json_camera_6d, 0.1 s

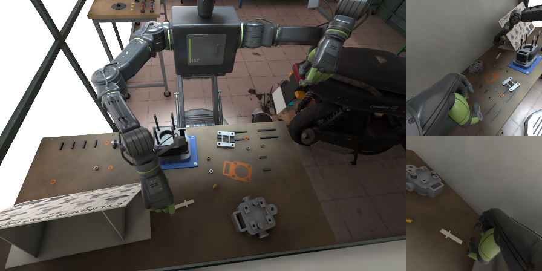R -104 201 583, 4 55 83, 36 77 -53, 10, tips 17 29 106, 18 65 108, 6 44 75, -10 41 66, -22 39 60. L 317 -181 622, -27 49 83, 24 -80 55, 12, tips 17 -28 107, 17 -66 108, 7 -44 74, -10 -40 66, -22 -39 60. Base. Camera 1498, 3 -55 -83
{"right": {"position": [-0.104, 0.201, 0.583], "rotation": [0.933, -0.319, 0.165, 0.357, 0.768, -0.532], "gripper": 0.010, "thumb": [0.017, 0.029, 0.106], "index": [0.018, 0.065, 0.108], "middle": [0.006, 0.044, 0.075], "ring": [-0.010, 0.041, 0.066], "little": [-0.022, 0.039, 0.060]}, "left": {"position": [0.317, -0.181, 0.622], "rotation": [-0.931, -0.352, -0.098, 0.245, -0.799, 0.549], "gripper": 0.012, "thumb": [0.017, -0.028, 0.107], "index": [0.017, -0.066, 0.108], "middle": [0.007, -0.044, 0.074], "ring": [-0.010, -0.040, 0.066], "little": [-0.022, -0.039, 0.060]}, "base": [0.000, 0.000, 0.000]}

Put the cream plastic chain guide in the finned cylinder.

{"right": {"position": [-0.106, 0.225, 0.620], "rotation": [0.938, -0.297, 0.176, 0.344, 0.770, -0.538], "gripper": 0.011, "thumb": [0.017, 0.029, 0.106], "index": [0.018, 0.066, 0.108], "middle": [0.006, 0.044, 0.075], "ring": [-0.010, 0.040, 0.065], "little": [-0.021, 0.039, 0.059]}, "left": {"position": [0.317, -0.181, 0.622], "rotation": [-0.931, -0.352, -0.098, 0.244, -0.800, 0.548], "gripper": 0.012, "thumb": [0.017, -0.028, 0.107], "index": [0.017, -0.067, 0.108], "middle": [0.007, -0.044, 0.073], "ring": [-0.010, -0.040, 0.066], "little": [-0.021, -0.039, 0.060]}, "base": [0.000, 0.000, 0.001]}
